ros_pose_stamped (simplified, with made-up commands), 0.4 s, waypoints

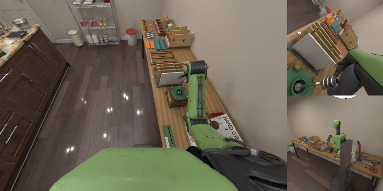R 578 -306 298, 1 -37 -93, 100 4 0, 15, tips 15 26 124, 15 66 125, 6 45 62, -10 43 56. Base. Head 0 58. Camera 119 0 802, 53 0 -85, 0 -100 0
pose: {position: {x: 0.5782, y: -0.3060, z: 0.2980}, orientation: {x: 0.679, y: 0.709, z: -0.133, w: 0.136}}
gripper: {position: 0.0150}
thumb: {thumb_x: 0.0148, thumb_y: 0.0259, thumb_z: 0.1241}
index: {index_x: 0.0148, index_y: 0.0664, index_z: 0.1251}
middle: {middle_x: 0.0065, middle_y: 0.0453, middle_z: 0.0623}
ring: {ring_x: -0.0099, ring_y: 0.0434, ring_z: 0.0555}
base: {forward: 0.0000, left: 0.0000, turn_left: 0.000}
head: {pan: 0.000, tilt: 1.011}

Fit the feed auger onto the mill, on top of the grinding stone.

pose: {position: {x: 0.5777, y: -0.3061, z: 0.2827}, orientation: {x: 0.677, y: 0.711, z: -0.129, w: 0.140}}
gripper: {position: 0.0000}
thumb: {thumb_x: 0.0161, thumb_y: 0.0368, thumb_z: 0.1213}
index: {index_x: 0.0162, index_y: 0.0562, index_z: 0.1226}
middle: {middle_x: 0.0065, middle_y: 0.0454, middle_z: 0.0622}
base: {forward: -0.0002, left: 0.0000, turn_left: 0.000}
